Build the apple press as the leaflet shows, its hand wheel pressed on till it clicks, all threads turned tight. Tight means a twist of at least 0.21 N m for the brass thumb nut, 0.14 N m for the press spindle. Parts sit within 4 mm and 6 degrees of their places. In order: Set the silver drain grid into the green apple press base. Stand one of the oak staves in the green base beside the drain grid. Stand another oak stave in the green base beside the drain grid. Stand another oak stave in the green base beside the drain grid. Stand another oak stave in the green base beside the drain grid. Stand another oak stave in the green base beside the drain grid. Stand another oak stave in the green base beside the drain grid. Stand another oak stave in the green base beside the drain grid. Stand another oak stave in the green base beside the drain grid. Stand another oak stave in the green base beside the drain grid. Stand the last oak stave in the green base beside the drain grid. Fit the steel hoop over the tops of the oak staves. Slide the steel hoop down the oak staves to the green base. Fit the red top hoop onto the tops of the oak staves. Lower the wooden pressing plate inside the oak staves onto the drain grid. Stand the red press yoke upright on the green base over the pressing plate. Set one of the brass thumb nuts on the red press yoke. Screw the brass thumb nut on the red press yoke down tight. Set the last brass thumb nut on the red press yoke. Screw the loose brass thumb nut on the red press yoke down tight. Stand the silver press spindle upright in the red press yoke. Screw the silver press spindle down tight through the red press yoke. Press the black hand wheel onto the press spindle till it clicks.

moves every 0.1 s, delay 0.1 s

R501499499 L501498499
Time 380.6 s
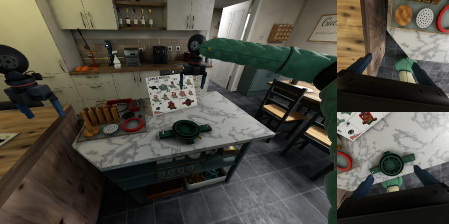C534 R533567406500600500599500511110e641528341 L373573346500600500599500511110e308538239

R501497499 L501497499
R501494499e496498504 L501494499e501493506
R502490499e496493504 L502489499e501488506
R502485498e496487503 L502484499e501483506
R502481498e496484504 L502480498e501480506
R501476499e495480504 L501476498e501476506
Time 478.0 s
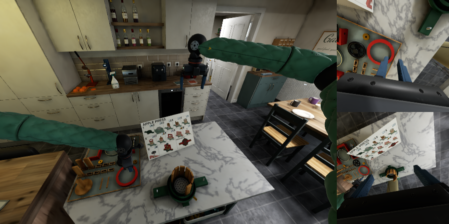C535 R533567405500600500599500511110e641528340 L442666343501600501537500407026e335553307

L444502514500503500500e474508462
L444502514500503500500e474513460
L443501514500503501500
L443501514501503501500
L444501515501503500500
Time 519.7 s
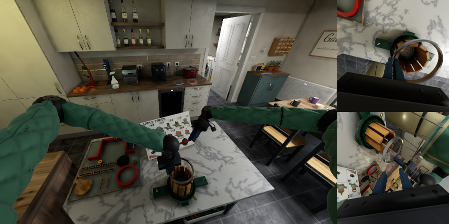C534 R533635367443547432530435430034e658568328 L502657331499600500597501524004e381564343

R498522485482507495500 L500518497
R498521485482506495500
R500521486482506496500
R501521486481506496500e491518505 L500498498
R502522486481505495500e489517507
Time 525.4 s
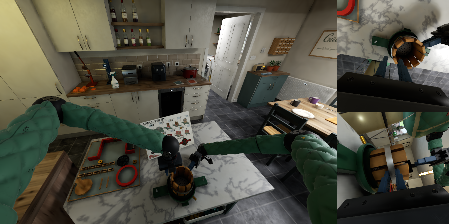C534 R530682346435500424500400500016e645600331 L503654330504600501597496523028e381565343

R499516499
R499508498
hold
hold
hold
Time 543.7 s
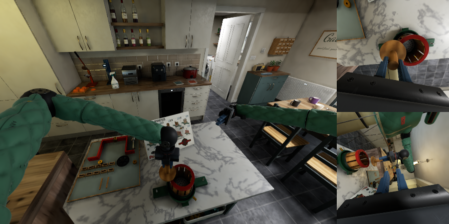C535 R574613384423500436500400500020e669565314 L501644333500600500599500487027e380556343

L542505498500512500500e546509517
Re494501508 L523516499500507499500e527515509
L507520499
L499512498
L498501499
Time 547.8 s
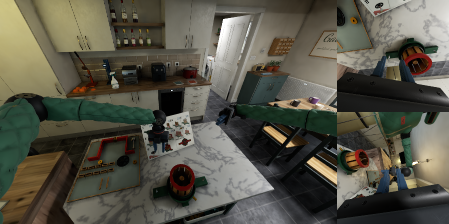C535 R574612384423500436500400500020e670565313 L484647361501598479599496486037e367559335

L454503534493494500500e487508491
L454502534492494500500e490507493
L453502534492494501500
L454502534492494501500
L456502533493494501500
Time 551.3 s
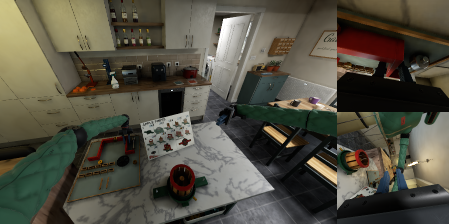C535 R574612384423500436500400500020e670565312 L408703419514579440597500523032e388600338

hold
hold
hold
L499495498
L499483498502500501500
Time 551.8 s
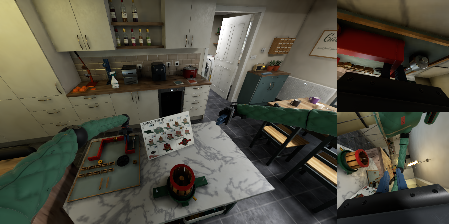C535 R574612384423500436500400500020e670565312 L408703419514579440597500523012e388600338

L499466500505500501500e489479502
L496449502510500504500e472462499
L495438503513500506500e468455495
L496434502516500507500e467453492
L499435502517500507500e473456492
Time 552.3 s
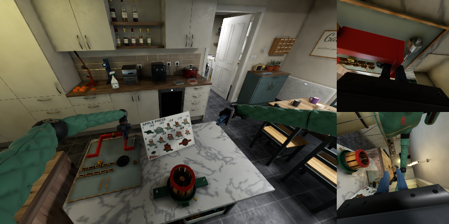C535 R574612383423500436500400500020e671565311 L409686419513586451597498523012e370585333

L505437499518501507500e475458489
L512442494517501507500e480463489
L523449487517500506500e484465490
L532458481516500506500
L540468475514500506500
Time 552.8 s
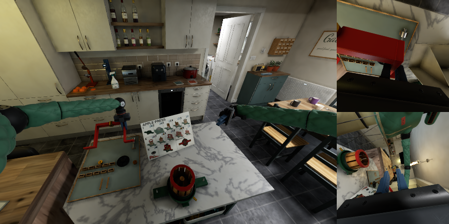C535 R574613384423500436500400500020e671565312 L414659418506598481598498522012e351562323

L544477472512500506500
L547483470511501505500e510489508
Re493505510 L548486469510501505500e513490512
L547486469510501505500e518489515
L547484470510501505500e520488517
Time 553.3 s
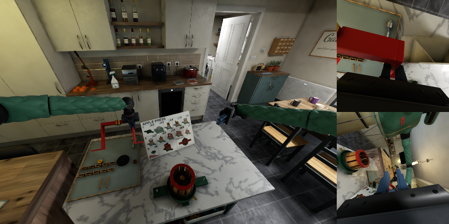C535 R574611384423500436500400500020e671565312 L438647405500600505597499522012e348552320

L547488467510501506500e524492520
L547486468510501505500e528492522
L548486468510501505500e532492524
L547487469510501505500e534494525
L547486470510501505500e540494527
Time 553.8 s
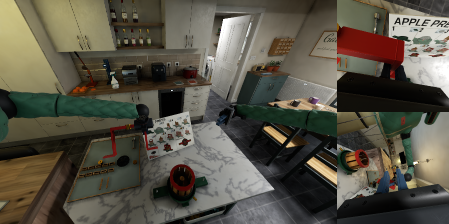C535 R574612384423500436500400500020e670565313 L463642390496597524598499522012e356548327

L547485469510501505500e544493528
L547486468510501506500e548495529
L547485468511501506500e551495529
L547486469511501505500e555495528
L548486468510501505500e560495527
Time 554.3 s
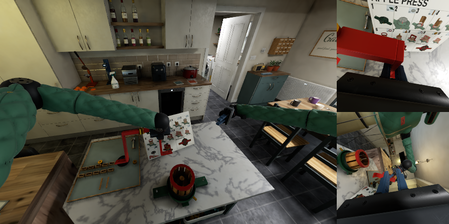C535 R574612384423500436500400500020e670565313 L488637375490590543598500522012e374545339

L548486468510501505500e566495526
L548485468510501505500e570496523
L548484468511501505500e574496520
L547487467511501506500e575498517
L548487467511501505500e578498513
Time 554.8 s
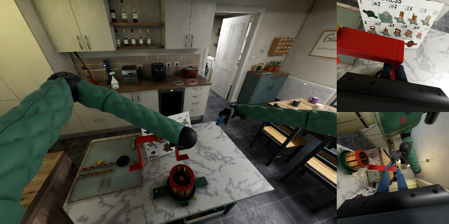C535 R573612384423500436500400500020e669565313 L513631360487579559597500522012e405543351

L547490468510501505500e577500509
L546501469510501505500e579508505
L542514471510501505500e575516502
L533532476508501505500e564527500
L520543484505501504500e549532497
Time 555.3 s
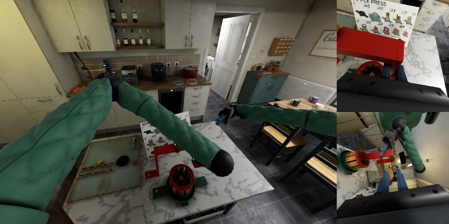C535 R573612384423500436500400500020e669565313 L537631346484566574598500522012e442546356

L509553491502500504500e533536498
L501553496e522535497
L497547498e516530497
L497534498e512523497
L498518497e509513498
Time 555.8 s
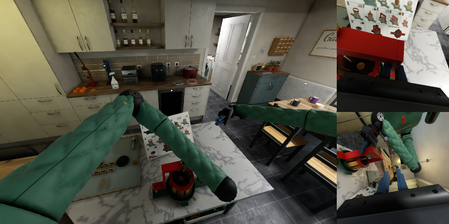C535 R572612384423500436500400500020e668565313 L543658342484561577598499522012e457563355

L499503497
hold
L498497498499500505500
hold
hold
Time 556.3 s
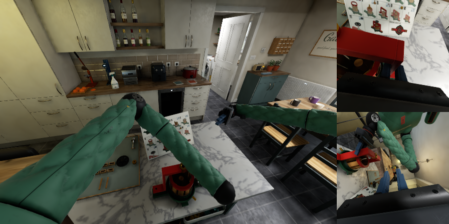C535 R572612384423500436500400500020e668565313 L543663342482562577598501522012e458566355

L498496498500500504500
hold
L499500498
L500506498500501502500
L499511498
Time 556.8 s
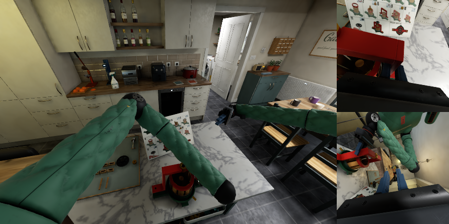C535 R572612384423500436500400500020e668565313 L543663342481562576598502522012e459566354

L498513498e504509499
L498514498e507510498
L498521499e506513498
L497524501e501514499
L497523504497500500500e499512499
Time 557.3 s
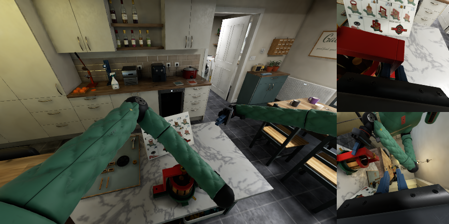C534 R573612385423500436500400500020e669566316 L544667342483559579598500521012e461571356

L497517505
hold
hold
L499503503
L500496503
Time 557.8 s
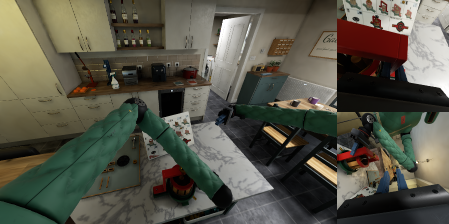C534 R573612386423500436500400500020e669566316 L544670342484562577598498521012e461572355

L500489503
L500482502e504488500
L501477498e506483500
L502477496
L500484495500501504500
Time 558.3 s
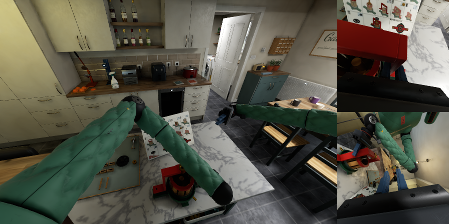C535 R573612384423500436500400500020e669565313 L543665342484562577598498522012e458568354

hold
hold
L497498500500500504500
L497498499500500505500
hold
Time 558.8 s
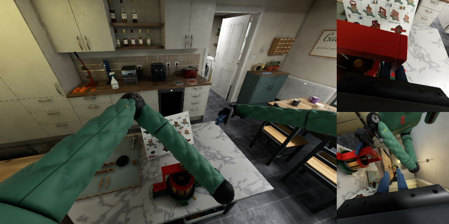C534 R572612384423500436500400500020e668565314 L543662342484562577598499521012e457566355

L499498497499500504500
L500503498497500504500
L499508499496500505500
L498506499497500504500
hold
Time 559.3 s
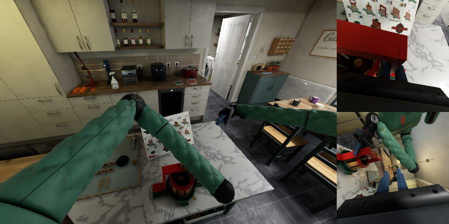C534 R572612384423500436500400500020e668565313 L543665342483564575598502521012e458568355

hold
hold
hold
hold
L498497497
hold
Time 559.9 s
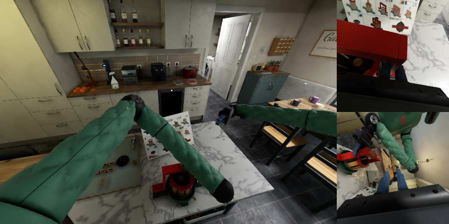C535 R572612384423500436500400500020e668565313 L543665342483565574598502521012e457568355

L497497498
hold
L498497498500500504500
Le503499500
Le502499500
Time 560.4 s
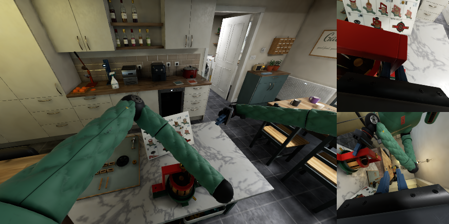C535 R572612384423500436500400500020e668565313 L543666342482564574598502521012e457568354

Le501499500
L499500498e502502500
L499506498500500502500e504505499
L499512498e504509499
L499515497e505510499
L499514497e508510498
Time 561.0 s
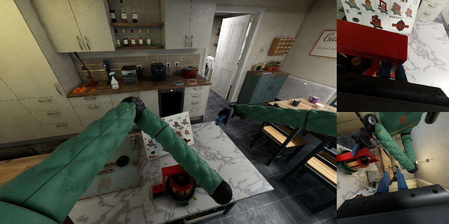C535 R572612384423500436500400500020e668565313 L543669342484565575598501521012e457571354

L499521498e506513498
L498524500e501513499
L498520504496500500500e500508499
L499499501499500500500e501497500
Le503497500
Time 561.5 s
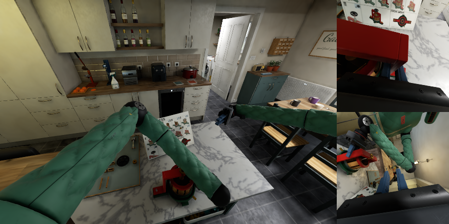C534 R573612385423500436500400500020e668566315 L543676342483565574598500522012e458575354

hold
L498498498502501502518
hold
hold
hold
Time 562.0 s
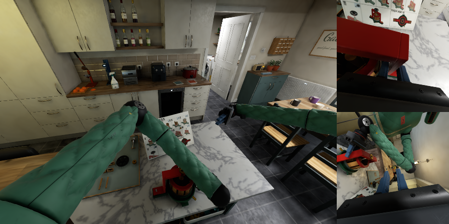C534 R572611384423500436500400500020e668565314 L543676342483565574598501522030e459575354

L500498495
L502497486
L505493476e512505497
L506488468e516504496
L505479471e512497498
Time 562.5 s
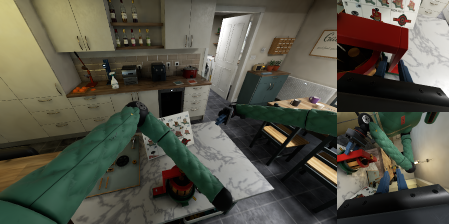C535 R573612384423500436500400500020e668565313 L544675337483564574598502521030e461576353

L502471484e502490501
L499460496e494478504
L496450501499499499500e486470506
L491445503497499498500e475468507
L484446505495498497500e464470507
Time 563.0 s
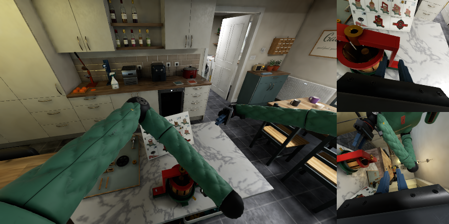C534 R572612385423500436500400500020e668565314 L545659331483565574598501521030e462568354

L473455509492496495500e447477507
L462471513489494493500e430490505
Re495503506 L454487518486493491500e415500501
L450503520484493490500e410510495
L450516518484493490500e414517489
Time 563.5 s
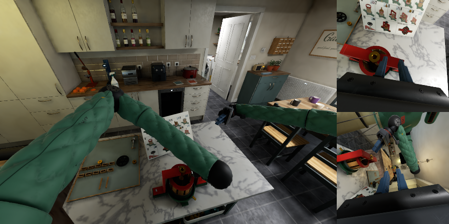C534 R572612385423500436500400500020e668566314 L530641336486578561596495529030e431559356

L452522517485494491500e418522484
L455523517485494491500e424521479
L455526517485493491500e425522475
Re493500509 L453525517485493490500e428520470
L454525516485493490500e435519468
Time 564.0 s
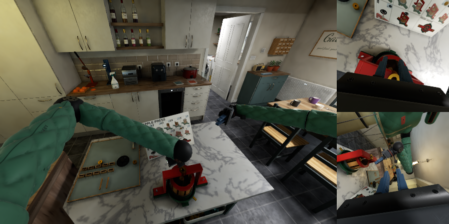C535 R573612384423500436500400500020e669566313 L507652346494593536590489542030e390568347

L453524518485493491500e438517466
L452525518484493491500e445517465
L454523517485494490500e453514466
L455523517485494490500
L454524518485493491500
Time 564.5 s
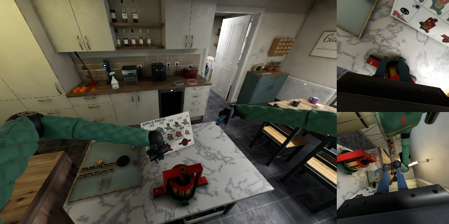C534 R574612384423500436500400500020e670565313 L484665355508599510582488556030e360576329

L455522517485493491500
L454523517485493491500
L455522517485494490500e482516478
L455523518485493490500e487516482
L455522518485493491500
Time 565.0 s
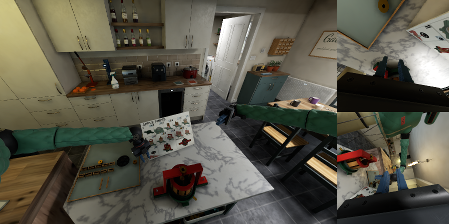C534 R574612384423500436500400500020e670565313 L461677364525596485573492568030e343583313

L455522518485493491500
L455524518485494491500
L463526514488495492500
L477527508493497496500
L490522503497498498500e511514507
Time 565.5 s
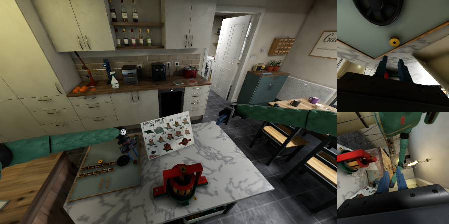C534 R574612384423500436500400500020e670565313 L439690374543583465564499577030e339593304

L497511500e509507507
hold
hold
hold
hold
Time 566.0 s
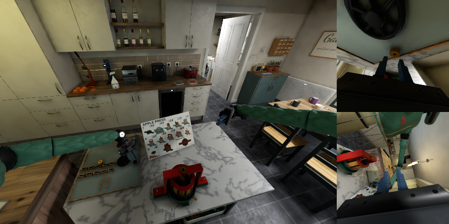C534 R574612384423500436500400500020e670565313 L437696375545582464563500578030e340596304

hold
L500499500
hold
hold
hold
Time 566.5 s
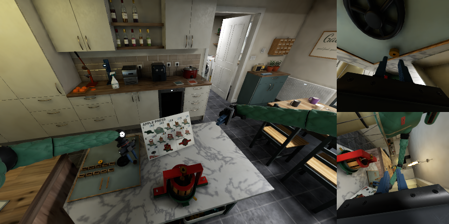C534 R574612384423500436500400500020e670565313 L437696375545582464563500578030e340596305

L499499499500500500512
L499499499
hold
hold
L500503498
L500510498
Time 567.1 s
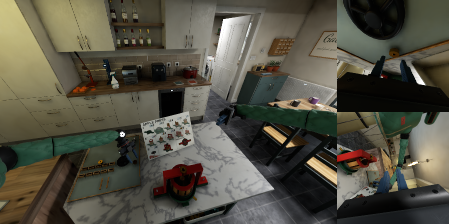C534 R574612384423500436500400500020e670565313 L437696375545582464563500578042e340596305

L500516498
L499517499
L499512500
L499505499
hold
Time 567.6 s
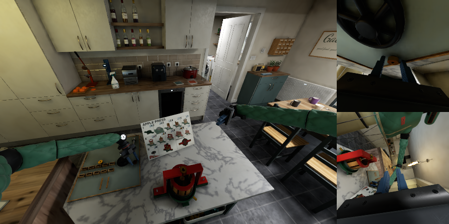C534 R574612384423500436500400500020e670565313 L437703375545582464563500578042e342600305

hold
L499499499
R505498495500501500500 L499499499501500500460
R515498490500503500500 L499499499500500500460
R528498484500505500500 L500491498500500500460
